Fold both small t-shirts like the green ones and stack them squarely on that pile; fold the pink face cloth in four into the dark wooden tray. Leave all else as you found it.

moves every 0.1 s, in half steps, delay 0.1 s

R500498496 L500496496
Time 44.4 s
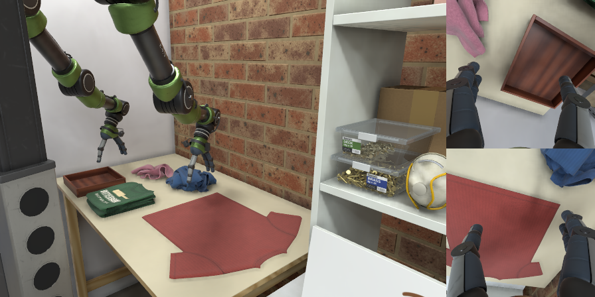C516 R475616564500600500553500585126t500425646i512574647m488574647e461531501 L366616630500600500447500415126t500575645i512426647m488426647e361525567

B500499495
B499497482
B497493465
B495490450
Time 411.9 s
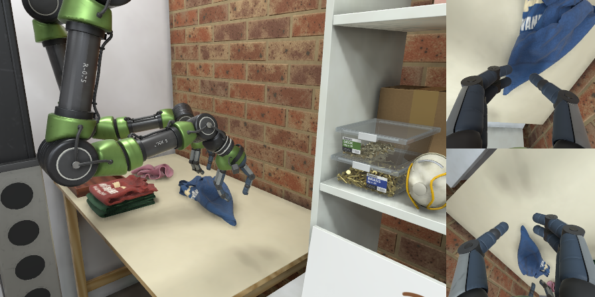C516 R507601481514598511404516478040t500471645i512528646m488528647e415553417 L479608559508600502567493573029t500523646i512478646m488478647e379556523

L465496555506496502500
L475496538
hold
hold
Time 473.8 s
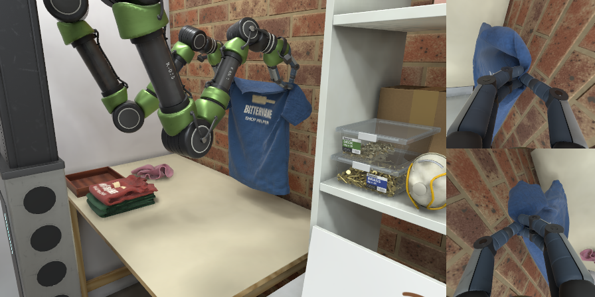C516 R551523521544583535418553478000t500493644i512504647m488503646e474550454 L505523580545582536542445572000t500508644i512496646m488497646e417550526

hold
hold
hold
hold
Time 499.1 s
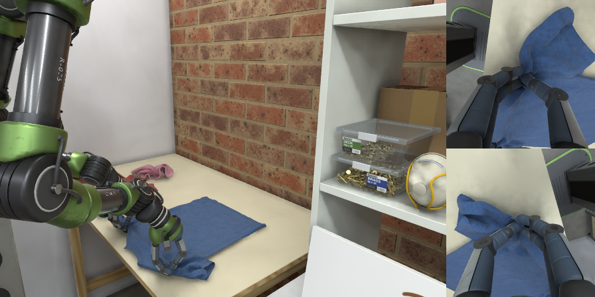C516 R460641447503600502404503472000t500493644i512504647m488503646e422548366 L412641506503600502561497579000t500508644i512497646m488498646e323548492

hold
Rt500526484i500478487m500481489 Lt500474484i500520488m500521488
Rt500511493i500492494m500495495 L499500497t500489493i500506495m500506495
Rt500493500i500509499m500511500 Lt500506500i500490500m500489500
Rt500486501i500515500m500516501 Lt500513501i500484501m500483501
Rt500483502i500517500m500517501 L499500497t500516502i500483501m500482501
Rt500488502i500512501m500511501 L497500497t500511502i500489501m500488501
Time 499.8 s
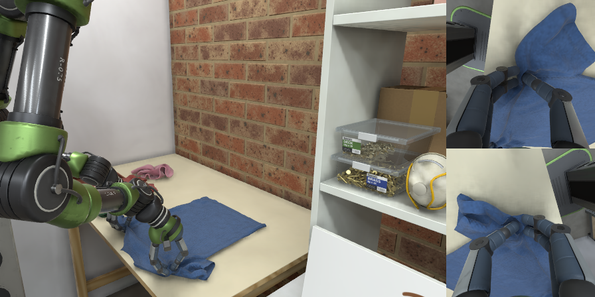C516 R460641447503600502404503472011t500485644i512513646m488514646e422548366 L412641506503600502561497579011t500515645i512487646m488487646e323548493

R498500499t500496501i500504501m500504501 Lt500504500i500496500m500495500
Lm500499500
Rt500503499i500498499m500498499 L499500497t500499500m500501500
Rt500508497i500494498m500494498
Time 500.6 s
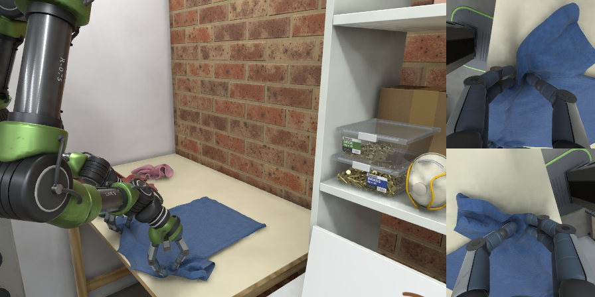C516 R460641447503600502404503472013t500485643i512516645m488515645e422548366 L412641505503600502561497579019t500518644i512482646m488482646e323548493

hold
hold
hold
Lm500499500
L500498500
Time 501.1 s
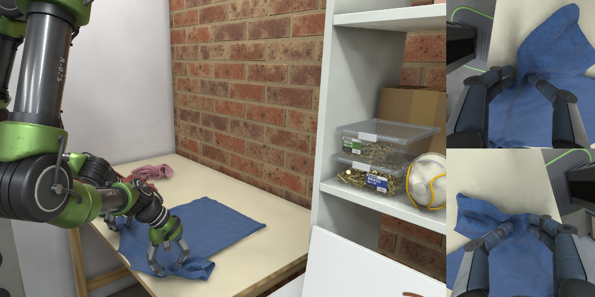C516 R460641447503600502404503472023t500479645i512519646m488519646e422548366 L412641505503600502561497579024t500521645i512480647m488480647e322548493

R502482501501498503500 L501482503
R506460502 L505458504
R509438505502496501500 L509438510502502501500
R514424509500496500500 L514424514
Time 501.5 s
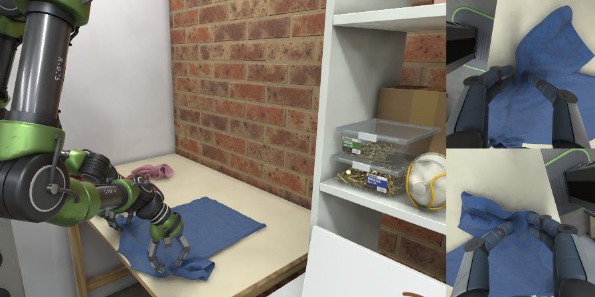C516 R460638447502600503404503471023t500479645i512519646m488519646e421547365 L412638506503600502561496579024t500521645i512480647m488480647e322547493

R520414514500494500500 L521414523
R531408520 L529406532
R543402529500494500500 L537402544
R555398535 L545398553500502500500
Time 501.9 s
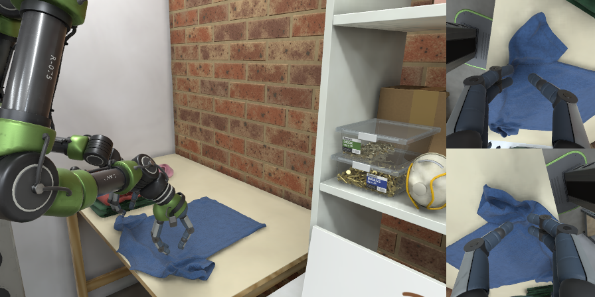C516 R464624450502600503405503468023t500479645i512519646m488519646e418546364 L416624510503600503561496579024t500521645i512480647m488480647e320546490

R566402541501494498500 L549402563
R571408543501494498500 L555408569500504500500
R575418545 L557418572503504499500
R574428547501496498500 L555430571
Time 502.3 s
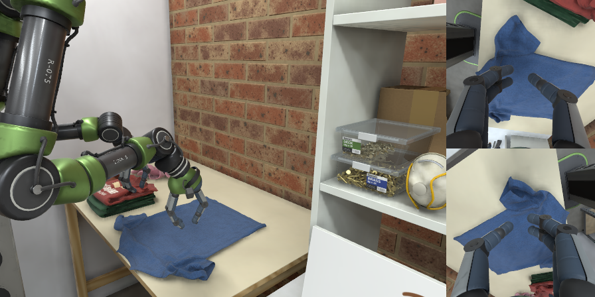C516 R474608457502600503406503465023t500479645i512519646m488519646e414549372 L424608520503600502562496578024t500521645i512480647m488480647e327549483

R571442543501496498500 L552442566
R564452541 L546452562503502499500
R547466528501498498500 L535466545
hold
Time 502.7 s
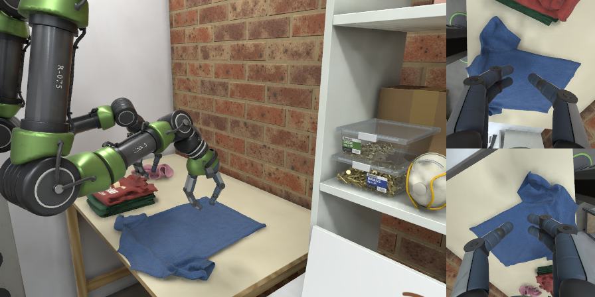C516 R486599464503600504407504464023t500479645i512519646m488519646e418553384 L433599530504600503563495577024t500521645i512480647m488480647e339553482

R509492505
hold
hold
hold
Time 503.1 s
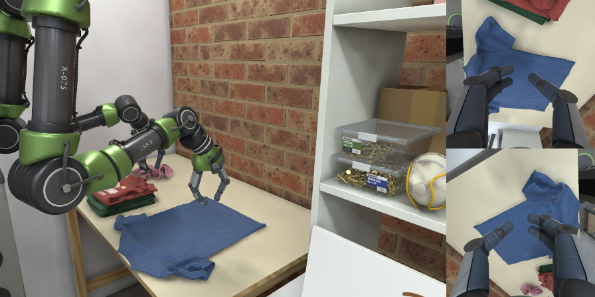C516 R488597465503600504407504463023t500479645i512519646m488519646e419554388 L434597533504600504564495577024t500521645i512480647m488480647e343554483

hold
R478494509500504500500 L515494512500502500500
R455490518500508500500 L531488526497502501500
R430484528499514502500 L549482541497502501500
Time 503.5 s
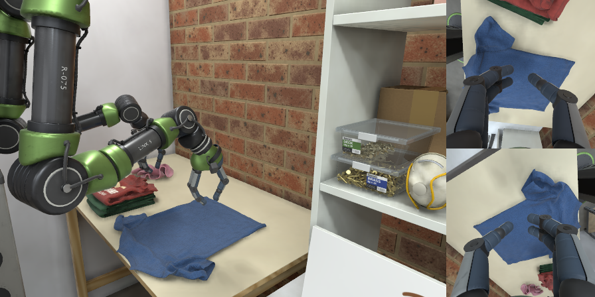C516 R486597466503600504407504464023t500479645i512519646m488519646e419554387 L435597533504600504564495577024t500521645i512480647m488480647e343554483

R414480537499518502500 L560478550497502501500
R399474544497520503500 L572476559499504502500
R387472548497522503500 L580472566499504504500
R379470551497524503500 L585470570497504503500
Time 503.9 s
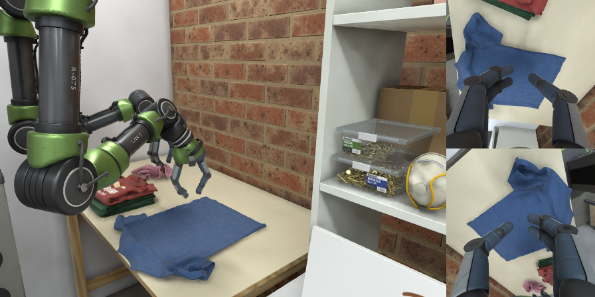C516 R472594472503600502404503473023t500479645i512519646m488519646e424555386 L445594542503600502565497576024t500521645i512480647m488480647e355557488

R377470551499526504500 L586468572497504503500
R382472548499524504500 L582470566
R392474543499522504500 L573472561499502502500
R405476538499518504500 L564476551499502502500
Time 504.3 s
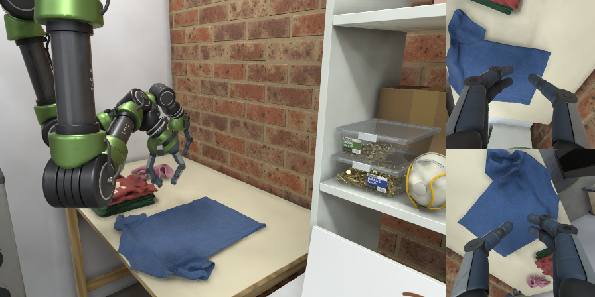C516 R453589480502600501401502487023t500479645i512519646m488519646e431556392 L460589553501600500567499574024t500521645i512480647m488480647e373556497

R421480530499516504500 L552478543
R446486519 L535484528500502500500
R469492508
R487496501499502502500 L505496504
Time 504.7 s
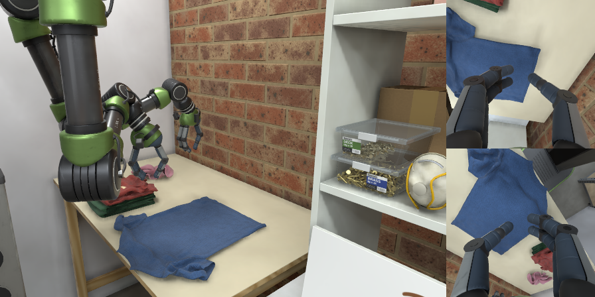C516 R442586485501600500400501495023t500479645i512519646m488519646e433557402 L468586560500600500568501574024t500521645i512480647m488480647e384554504

hold
hold
hold
hold
hold
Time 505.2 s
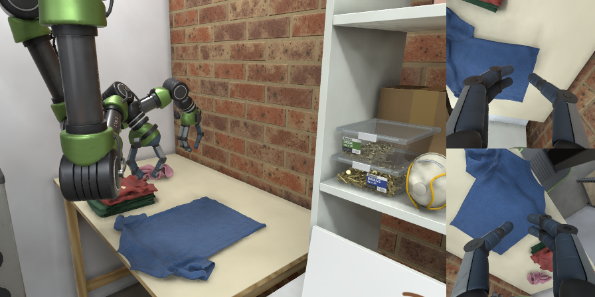C516 R441586485500600500400500495023t500479645i512519646m488519646e433557403 L468586560500600500568500574024t500521645i512480647m488480647e385554505

B499504496
B498512489
B497522480
B497530472
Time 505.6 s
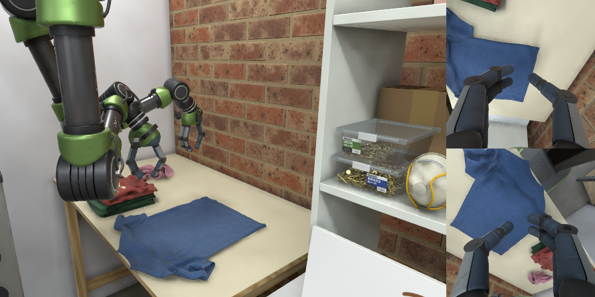C516 R440586485500600500400500498023t500479645i512519646m488519646e430557403 L469586560500600500569500572024t500521645i512480647m488480647e384554506

B496537465
B495544459
B494551453
B494556448
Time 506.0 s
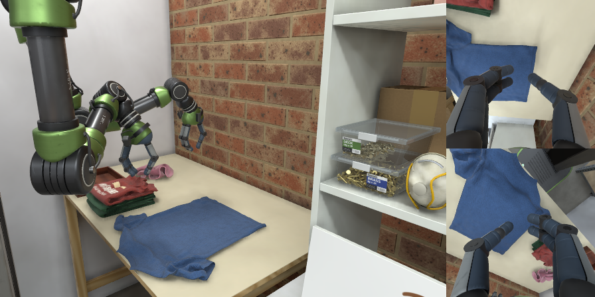C516 R433586492500600500400500509023t500479645i512519646m488519646e416557410 L470586563500600500577500564024t500521645i512480647m488480647e380554517

B494559444
B494562442
R499500502 B493564440
B493565439
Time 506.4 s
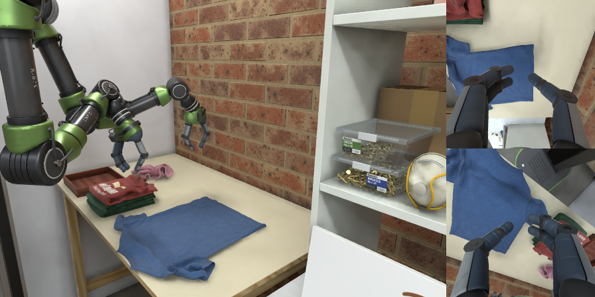C516 R423586502500600500403500526023t500479645i512519646m488519646e394557424 L472586565500600500587500550024t500521645i512480647m488480647e377554535

B494565440
B494563442
B494559444
B494555448
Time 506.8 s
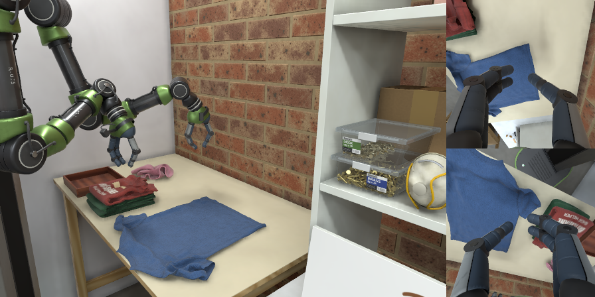C516 R416586515500600500410500543023t500479645i512519646m488519646e372557443 L475586568500600500594500533024t500521645i512480647m488480647e376554556

B495550453
B495544459
B496537466
B496529473
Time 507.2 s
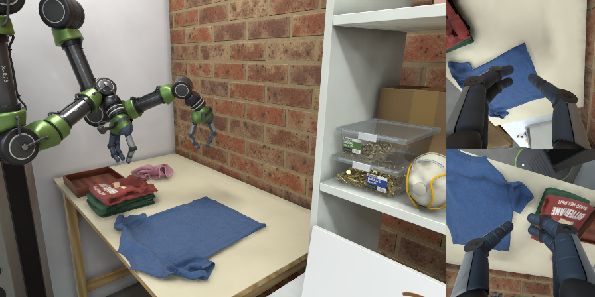C516 R412586525500600500416500555023t500479645i512519646m488519646e358557461 L478586570500600500598500520024t500521645i512480647m488480647e378554571

B497520480
B498512488
hold
hold
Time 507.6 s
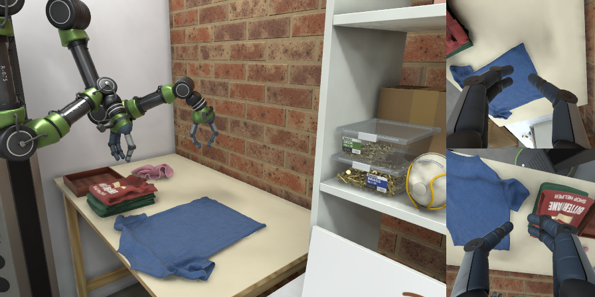C516 R411586529500600500419500559023t500479645i512519646m488519646e352557469 L479586570500600500599500515024t500521645i512480647m488480647e380554578

hold
hold
hold
hold
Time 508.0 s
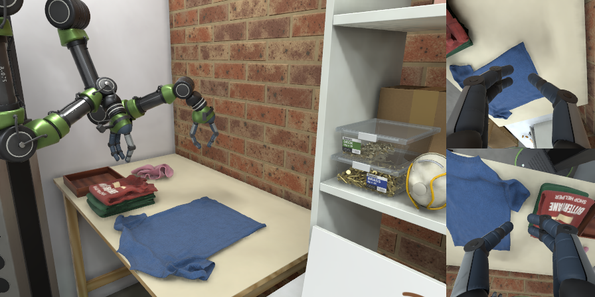C516 R411586528500600500419500559023t500479645i512519646m488519646e353557469 L479586569500600500599500515024t500521645i512480647m488480647e379554578

R497504501 L497504501
R498514499e500514500 L498514499e502514501
R499530497e500532500 L499528497e502530501
R499546497e500546500 L499544497e502546501
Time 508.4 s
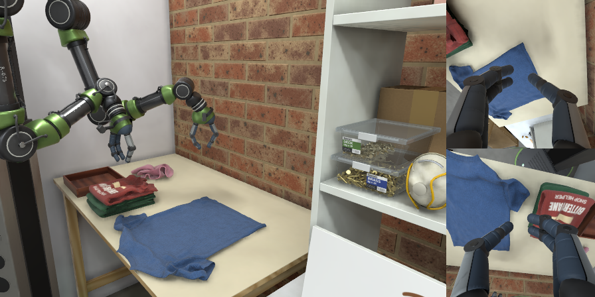C516 R411587528500600500419500559023t500479645i512519646m488519646e352557469 L479587570500600500599500515024t500521645i512480647m488480647e379554578

R498558499e498552499 L498558499e500552500
R498562499e499554497 L498562499e498554499
R497562501e499554497 L497562501e498554499
R497554501e500554500 L496554500e500554500
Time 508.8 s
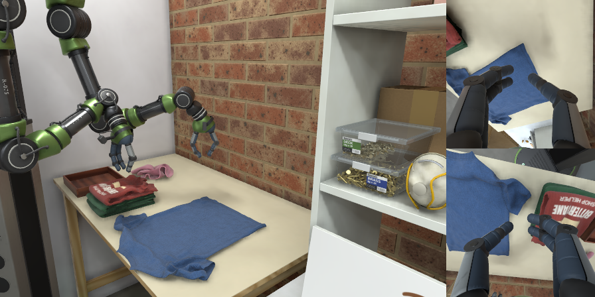C516 R411597528500600500419500559023t500479645i512519646m488519646e352565469 L479597570500600500599500515024t500521645i512480647m488480647e379562578

R498552499e500554500 L496552499e500554500
R498552499e500554500 L498552499e502554501
R498552499e500554500 L498552499e502554501
R498552499e500554500 L498552499e502554501
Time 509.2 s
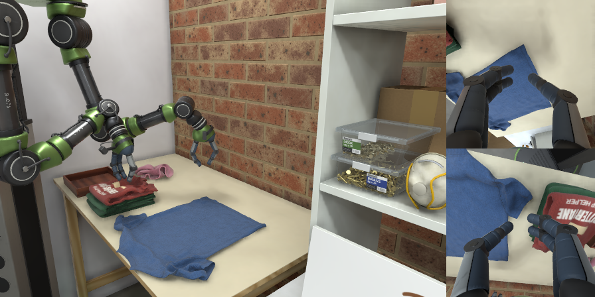C516 R411606528500600500419500559023t500479645i512519646m488519646e352574469 L479606570500600500599500515024t500521645i512480647m488480647e379571579

R498552499e500554500 L498552499e502554501
R498552499e500554500 L498552499e502554501
R498552499e500554500 L498552499e502554501
R498552499e502554501 L498550499e502554501
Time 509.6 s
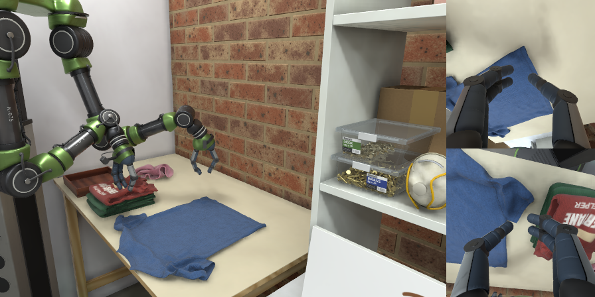C516 R411615528500600500419500559023t500479645i512519646m488519646e352583469 L479615570500600500599500515024t500521645i512480647m488480647e379579579

R498546499e501554503 L498544499e504554500
R498534499e502548505 L498532499e504548500
L498518499
hold
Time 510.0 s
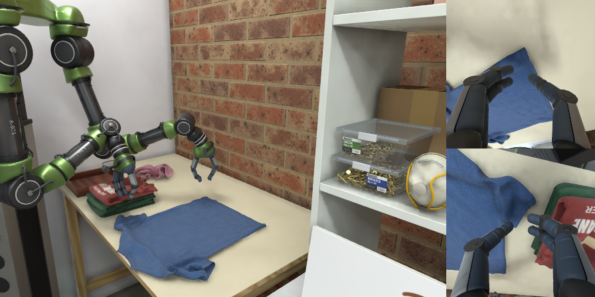C516 R411622528500600500419500559023t500479645i512519646m488519646e352591469 L479622570500600500599500515024t500521645i512480647m488480647e379588578

hold
hold
R496516500500504500500 L497516501500502500500
R493534502500510500500 L496532505500504500500
R490552503500514500500 L495550507500506500500
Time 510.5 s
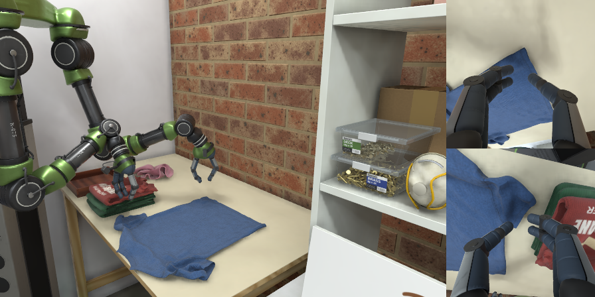C516 R411623528500600500420500559023t500479645i512519646m488519646e353593469 L479623570500600500599500515024t500521645i512480647m488480647e379590578

R489564502500514500500 L495564507
R489572502500512500500 L495570507501506498500
R491574501500510500500 L494572504501506498500
R494566500500508500500 L495566502
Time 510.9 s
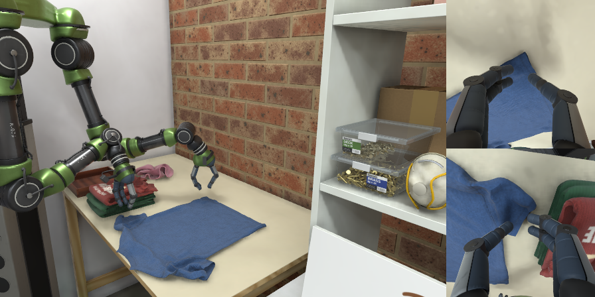C516 R409631529500600500424500565023t500479645i512519646m488519646e352593468 L479631571499600500599501512024t500521645i512480647m488480647e377591579

R496556500 L496556500500504500500
R496536500 L497536501
R498520499 L498518499
L498506499
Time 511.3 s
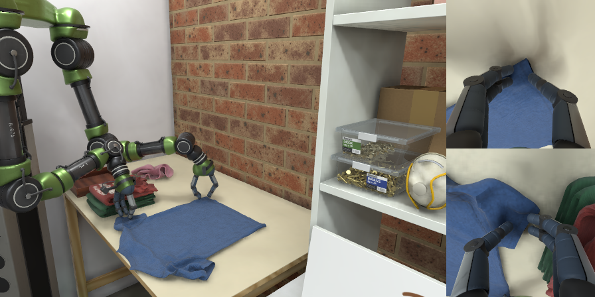C516 R409642529500600499427500568023t500479645i512519646m488519646e351593467 L478642571500600500600500509024t500521645i512480647m488480647e375591579

hold
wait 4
R496498499 L498498499
hold
hold
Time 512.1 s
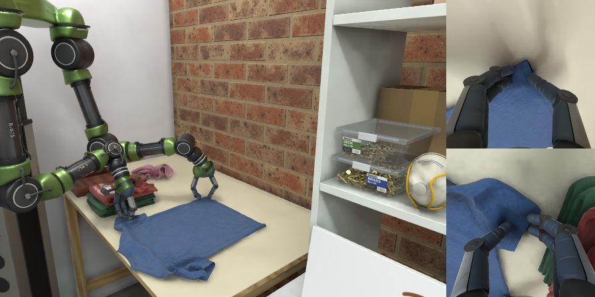C516 R409643529500600500427500568023t500479645i512519646m488519646e351593467 L478643571500600500600500509024t500521645i512480647m488480647e375591579

hold
R498500499
R498502499 L498500499
R498504499 L498504499
R498506499 L498506499
R498506499 L498506499
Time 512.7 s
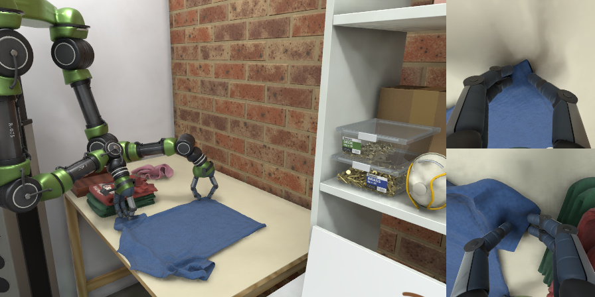C516 R408643529500600500427500568023t500479645i512519646m488519646e351593467 L478643571500600500600500509024t500521645i512480647m488480647e375591579

R498506499 L498506499
L498506499
Ri500501501 L498506499
hold
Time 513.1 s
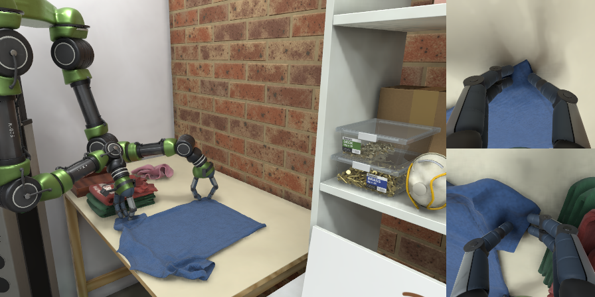C516 R408643529500600500427500568023t500479645i512519646m488519646e351593467 L478643571500600500600500509024t500521645i512480647m488480647e375591579

Ri500502501 L498506499
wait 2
R499504497t500505500i500496500m500496500 L496506499t500496500i500505500m500505500
R501504496 L494506498
Rm500496500 L492504499i500505500
R502504494t500505500i500496500m500496500 Lt500496500i500505500m500504500
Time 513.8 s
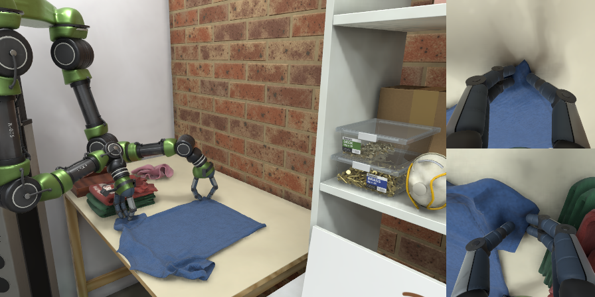C516 R409643528500600500427500568017t500483645i512516646m488516646e351593467 L478643571500600500600500509017t500518645i512484647m488483646e375591579

R502504494t500504500m500496500 L489504500i500505500m500504501
R502504494t500504500i500497500m500496500 Lt500497501i500505500m500504501
R502504494t500504500i500497500m500495500 L490506498t500497501i500505500m500504500
Rt500504500i500497501 L490506498t500496501i500505500m500505500
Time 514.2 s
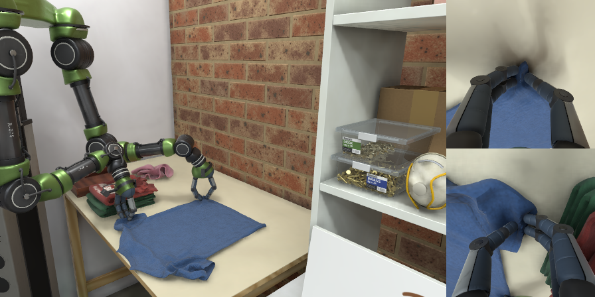C516 R409644528500600500427500568008t500487645i512513646m488512646e351593467 L477643571500600500600500509009t500515645i512489647m488488647e374591580

R501504496t500504501i500497501m500495500 Lt500495500i500505500m500505500
Rt500504501i500497501m500495500 L492506499t500495500i500505500m500505500
Rt500504500i500496500m500495500 Lt500495500i500506500m500505500
Rt500505500i500496500m500495500 Lt500495500i500506500m500505500
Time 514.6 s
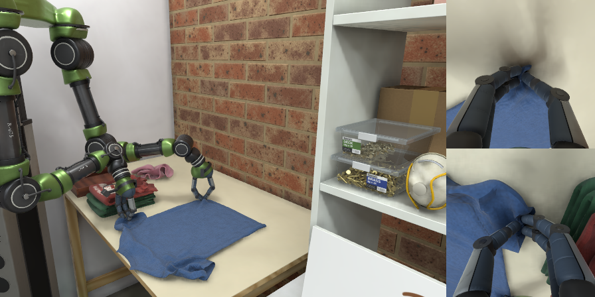C516 R410643527500600500427500568000t500492646i512510646m488508647e351593467 L477643571501600500600499509000t500510646i512493647m488492647e373591580

Rt500505500i500495500m500494500 L496506500t500500499i500506499m500506500
Rt500501500m500493499 Lt500500499m500507499
R498504499t500500499i500495500 L496506500t500491496i500508496m500507497
Ri500494500m500497499 Lt500478490i500517491m500514492
Lt500468481i500524485m500522486
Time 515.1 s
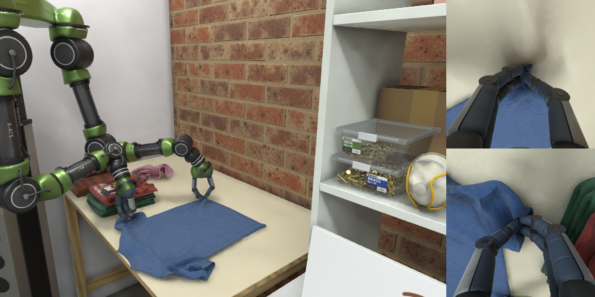C516 R410643527500600500427500568000t500492646i512506647m488505648e351593467 L476643571500600500600500509000t500511646i512496648m488496647e373591580

Rt500508497i500495498m500493497 Lt500467479i500526484m500524485
Rt500520490i500487493m500484492 Lt500469480
Rt500530482i500479487m500476486
Rt500532479i500476486m500473484
Ri500477486m500474484
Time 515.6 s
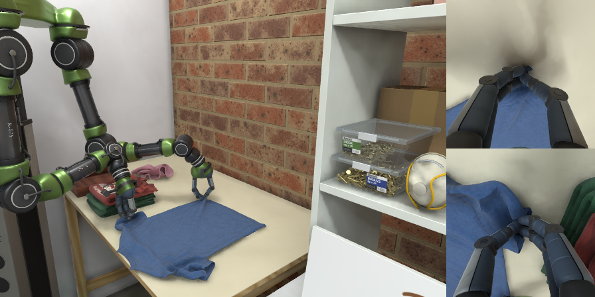C516 R410643527500600500427500568000t500494645i512503646m488503647e351593467 L477643571500600500600500509000t500507645i512497647m488496646e373591580

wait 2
R505492493 L499496497
R509480488500502500500 L502488494
R512470485t500529480 L505482493
R513466483 L505478491
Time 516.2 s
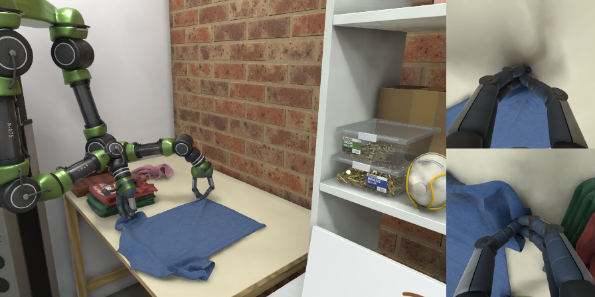C516 R411642526500600500427500568000t500494645i512503646m488503647e351593467 L477643571500600500600500509000t500507644i512498647m488496646e373591580

R513464483501502498500 L505476493
R513466483 L507476494
R509474488500502500500t500529481 L504482495
hold
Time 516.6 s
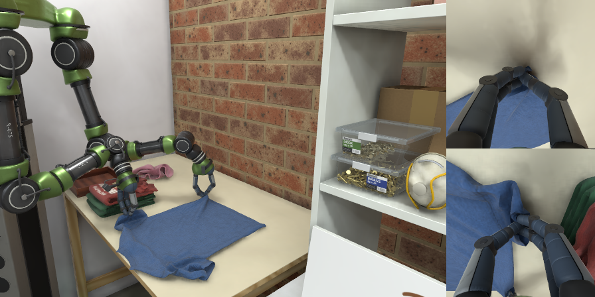C516 R413636524500600500428500569000t500494644i512503646m488503647e350593466 L478639569500600500600500509000t500507644i512498647m488496646e375591579

hold
hold
hold
hold
R505482493 L501490496
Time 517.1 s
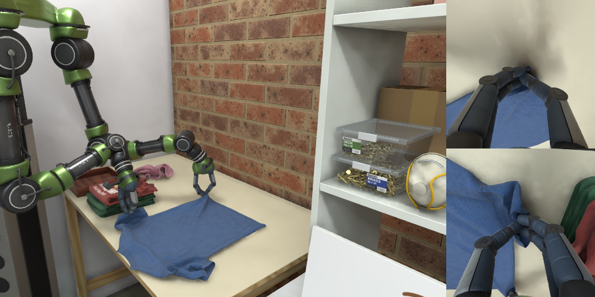C516 R414635523500600500428500569000t500494644i512503646m488503647e351593467 L478638569500600500600500509000t500507644i512498647m488496646e375591579

R511466487501502498500 L505484491
R518450479 L510478489
R523446472 L512476485
R530442464500502500500 L515476482
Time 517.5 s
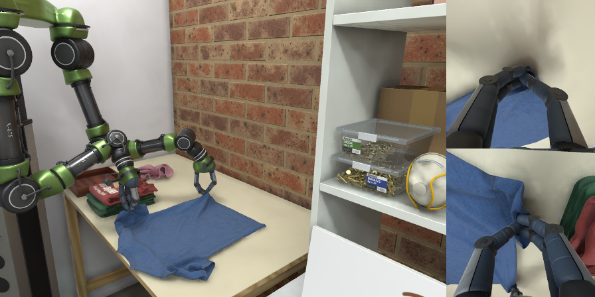C516 R416630521500600500428500570000t500494644i512503646m488503647e351593467 L479636568500600500600500509000t500507644i512498647m488496646e377591579

R537442458 L519476477
R547442449500504500500 L523476472
R554446439 L526478469
R562460431500504500500 L530482466
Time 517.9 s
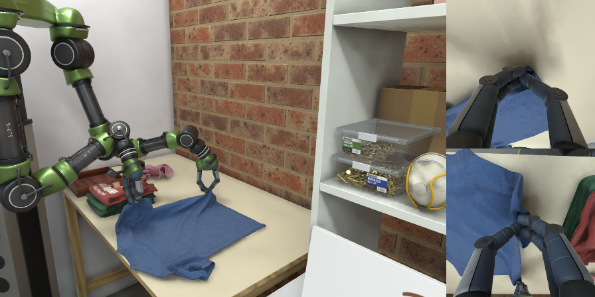C516 R422620514500600501429500571000t500494644i512503646m488503647e351593469 L483632564500600500600500509000t500507644i512498647m488496646e380590578

R566480426498504499500 L532490465
R567508427498504499500 L533502463
R565532428498504499500 L530510466
R558548434 L526516469
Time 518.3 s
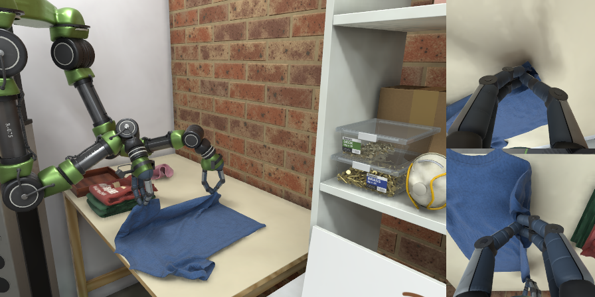C516 R432617504500600501431499572000t500494644i512503646m488503647e353593471 L488631559500600500600500509000t500507644i512498647m488496646e386588575

R551554442 L520518473
R541554453 L518518479
R534552459 L515518482
R529550468 L512516485
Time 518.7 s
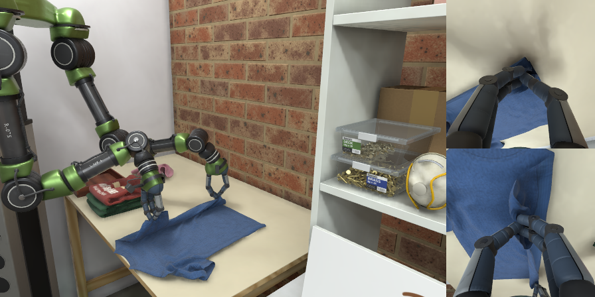C516 R442627493499600500432499573000t500494644i512503646m488503647e354593472 L492635554500600500600500509000t500507644i512498647m488496646e390586573

R523546472 L509514488
R515532482 L505510491
hold
hold
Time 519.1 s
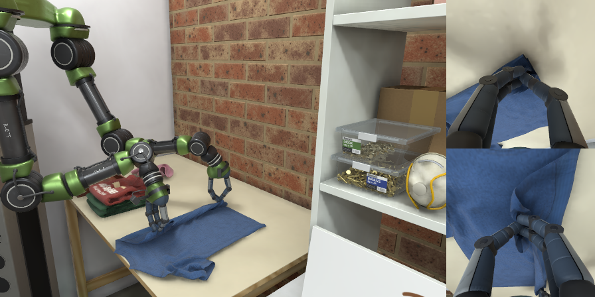C516 R446634489500600500432500573000t500494644i512503646m488503647e354593472 L494637552500600500600500509000t500507644i512498647m488496646e392585572

R498502499
hold
hold
hold
R501500498507500505500 L500500500505500504500
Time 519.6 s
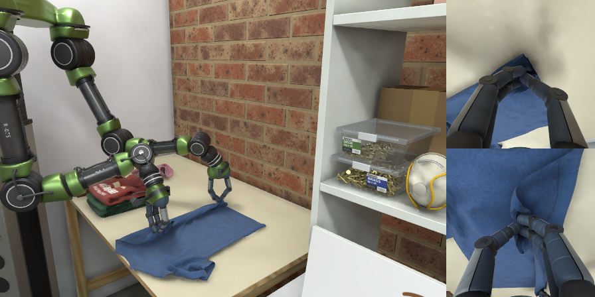C516 R446634489500600500432500573000t500494644i512503646m488503647e354593472 L494637552500600500600500509000t500507644i512498647m488496646e393585572

R504504495515500512500 L500502500510500508500
R508508490522500521500 L501504498514500514500
R511512487529500526500 L501506498519500518500
R514514486531500531500 L501508496522500521500
